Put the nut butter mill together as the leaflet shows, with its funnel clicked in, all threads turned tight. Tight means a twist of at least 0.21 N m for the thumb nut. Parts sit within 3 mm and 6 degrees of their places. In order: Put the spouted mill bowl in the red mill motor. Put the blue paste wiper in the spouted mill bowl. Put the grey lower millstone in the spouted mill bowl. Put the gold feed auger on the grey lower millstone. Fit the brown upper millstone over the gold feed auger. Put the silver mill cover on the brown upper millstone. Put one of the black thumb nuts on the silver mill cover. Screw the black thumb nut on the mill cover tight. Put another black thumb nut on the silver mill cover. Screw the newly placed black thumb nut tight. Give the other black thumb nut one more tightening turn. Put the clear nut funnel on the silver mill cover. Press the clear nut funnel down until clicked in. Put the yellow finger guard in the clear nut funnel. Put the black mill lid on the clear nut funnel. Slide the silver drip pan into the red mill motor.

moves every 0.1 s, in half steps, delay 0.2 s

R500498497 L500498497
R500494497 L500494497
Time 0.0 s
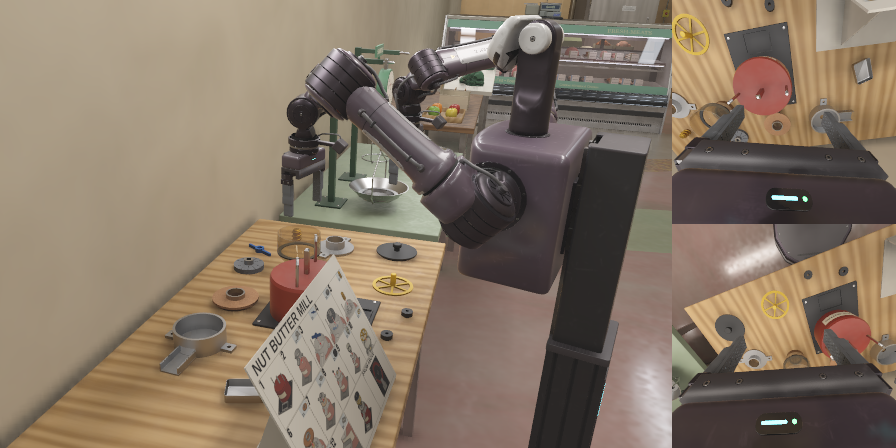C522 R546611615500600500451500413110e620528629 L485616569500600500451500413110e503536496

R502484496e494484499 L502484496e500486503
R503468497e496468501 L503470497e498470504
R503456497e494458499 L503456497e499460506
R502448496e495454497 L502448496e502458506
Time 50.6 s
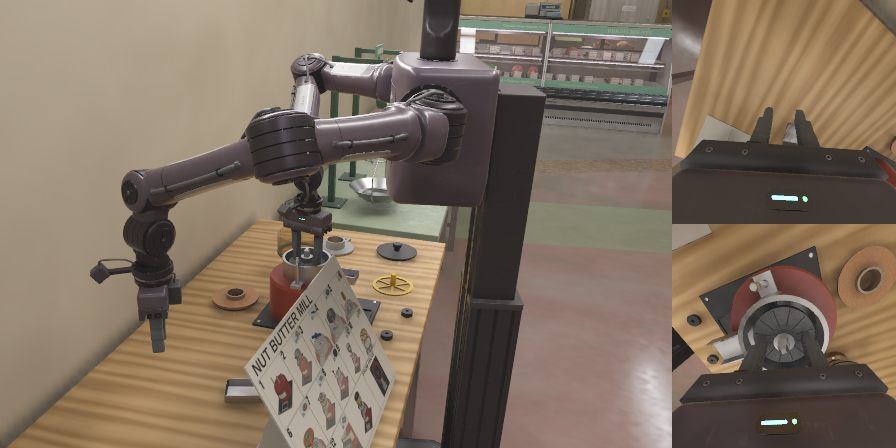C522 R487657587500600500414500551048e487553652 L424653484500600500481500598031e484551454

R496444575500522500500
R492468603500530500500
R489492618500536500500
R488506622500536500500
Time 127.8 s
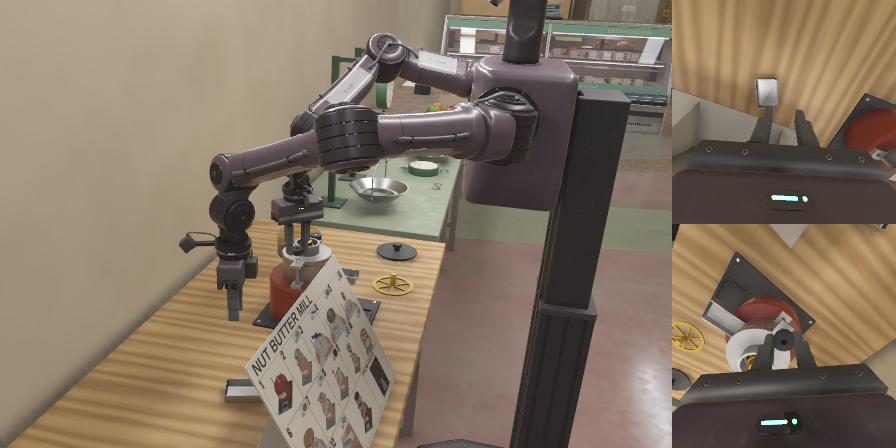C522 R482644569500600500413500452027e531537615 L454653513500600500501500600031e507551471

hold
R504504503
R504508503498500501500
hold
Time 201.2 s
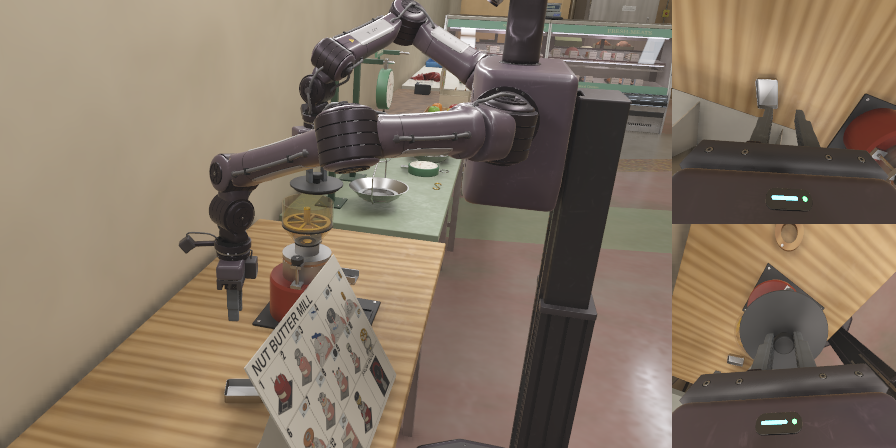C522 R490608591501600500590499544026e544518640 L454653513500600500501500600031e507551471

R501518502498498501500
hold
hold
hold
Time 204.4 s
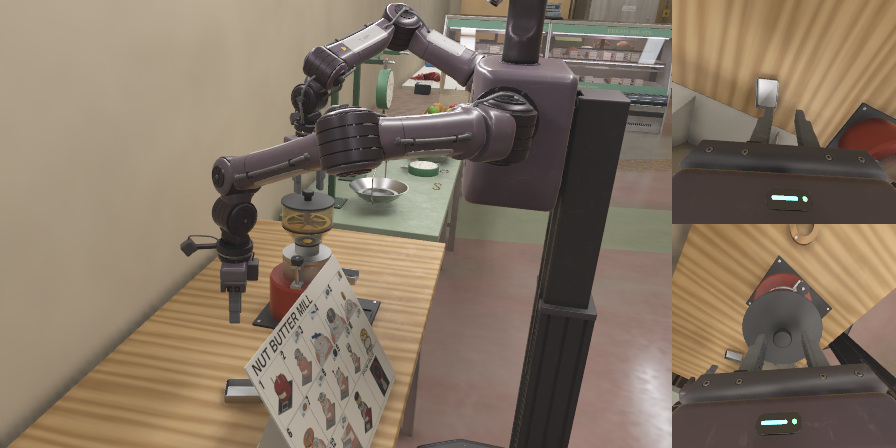C522 R488610588501600500587499550048e542520637 L454655512496600500488500599031e508553468

R578528585500478500500 L507538488491428518540
R574544582500478500500 L507540486487430515540
R572552577499478498500 L509540481484430514500
R571556575499478498500 L511538481484428512500e479532554
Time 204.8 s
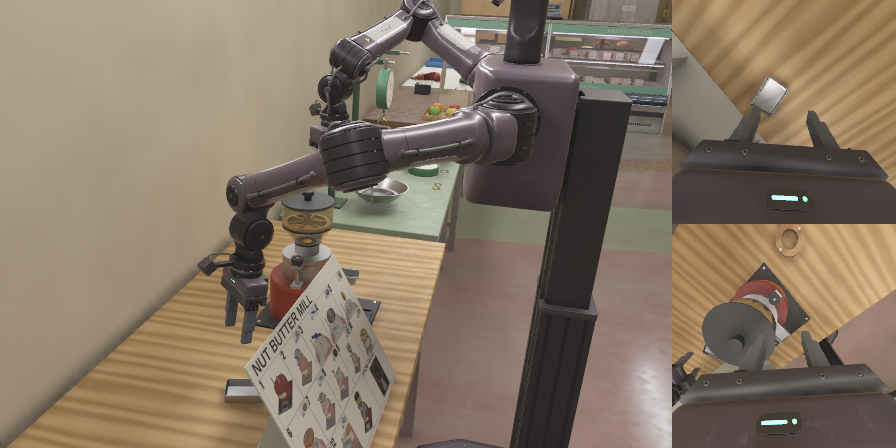C522 R503610604499600500578500563048e554517654 L456663509486598489440500580071e509559468

R573556576502480499500 L514536482483428510500
R573554576501480502500 L514536482482430509500
R573554576500478500500e568550561 L517538483480434505500
R571554575500480500500e572560555 L514540487484446503500
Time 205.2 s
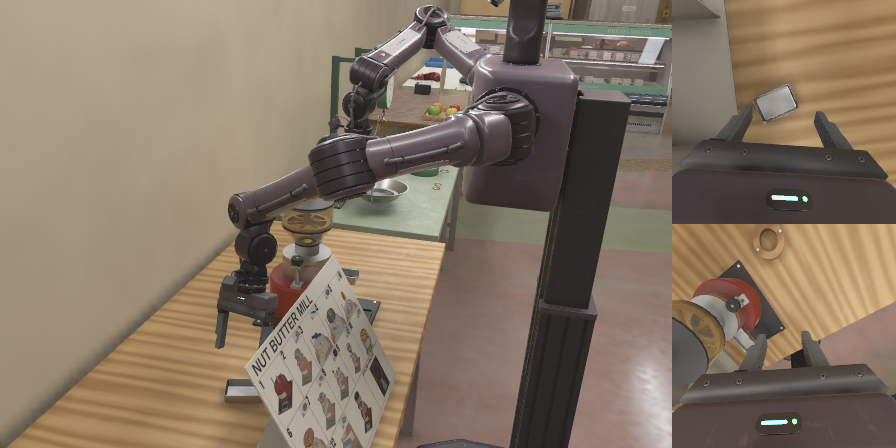C522 R518622621500600500567500575048e567523670 L457672505488595470407500537095e505566478

R566556571500482500500e575568547 L510540493489464501500
R551552551502486499500e555558532 L506526495496482500500
R532544531502490499500e530546517
R515524513e510526506
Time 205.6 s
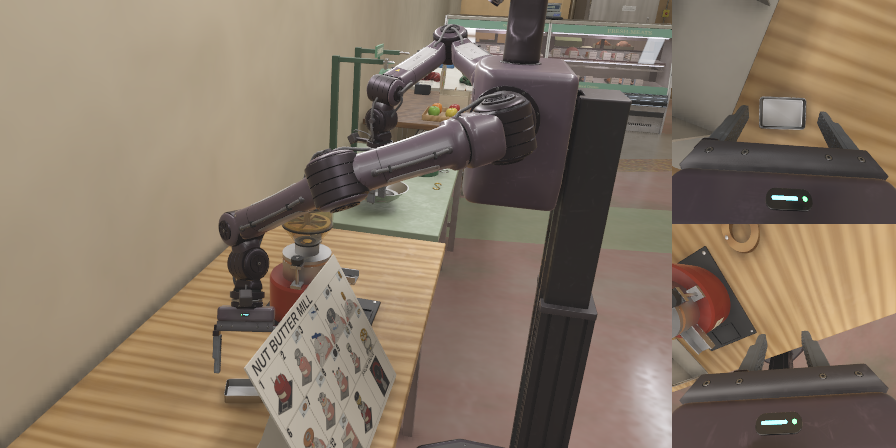C522 R533635637500600499554501584048e585536683 L460682502501590457400500497098e503576493

R504506500
hold
hold
hold
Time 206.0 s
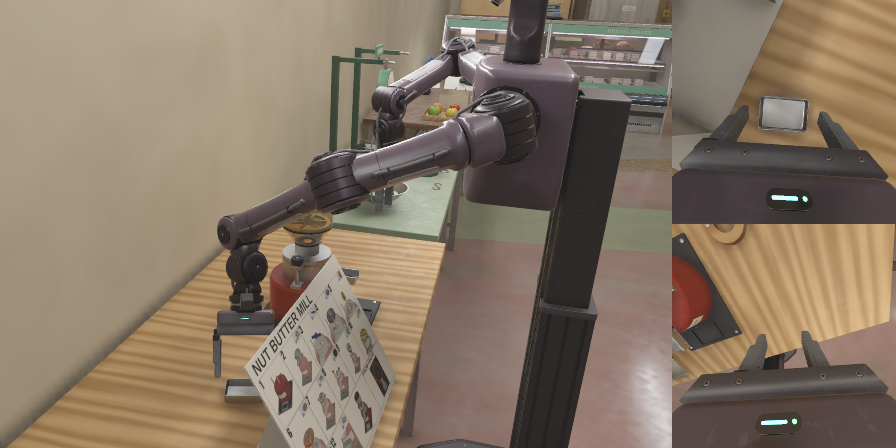C522 R538641642500600500551500586048e590542685 L460683502502590456400500495098e503577494

hold
R501498497 L504498498
R500498496
hold
hold
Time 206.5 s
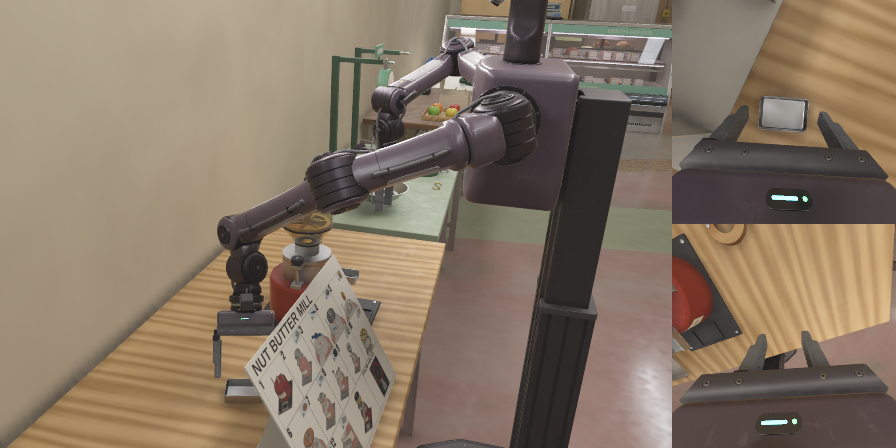C522 R538641642500600500551500586048e589542685 L460683502502590456400500495098e503577494

hold
L502516499
L501534497
L502536499
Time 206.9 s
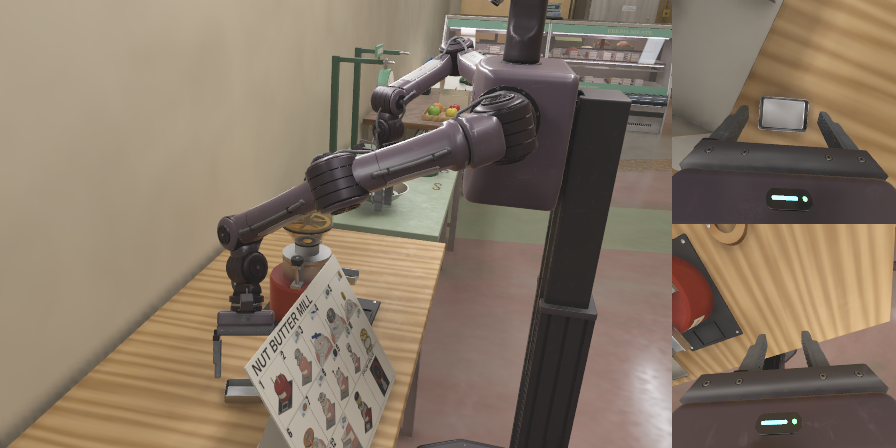C522 R537641641500600500551500586048e589542685 L460683502502590456400500495098e503577494

L502526499
L502514499
hold
hold
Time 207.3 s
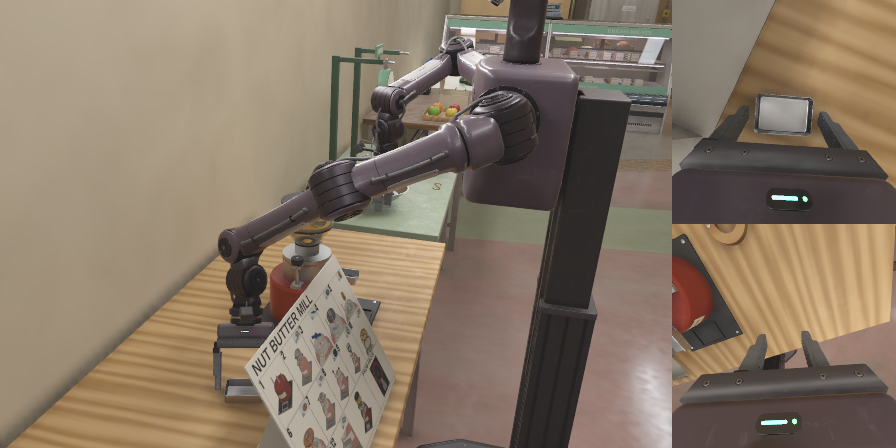C522 R537641641500600500551500586048e589542685 L460690502502590456400500495098e505582498

hold
hold
hold
L503498496
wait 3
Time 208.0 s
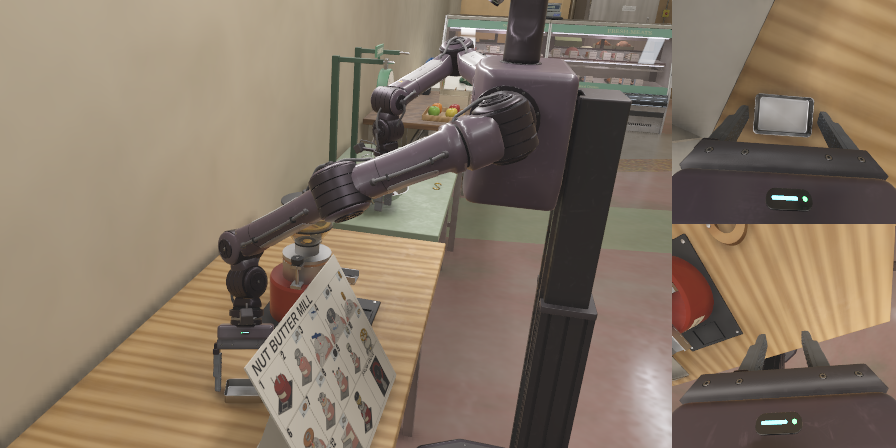C522 R537641641500600500551500586048e589542685 L460691502502590456400500495098e505582498

L502498499500500500477
hold
L504498498
hold
hold
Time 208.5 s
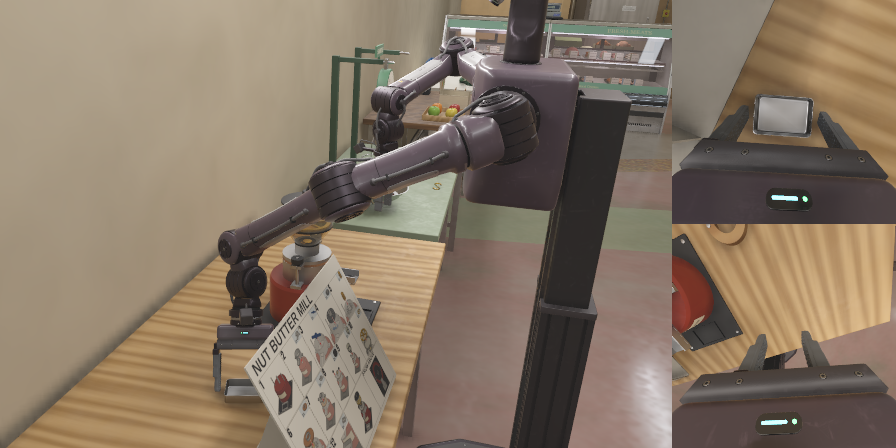C522 R537641641500600500551500586048e589542685 L460691502502590456400500495091e505582498

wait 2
L502498499500500500494
hold
L504498498
hold
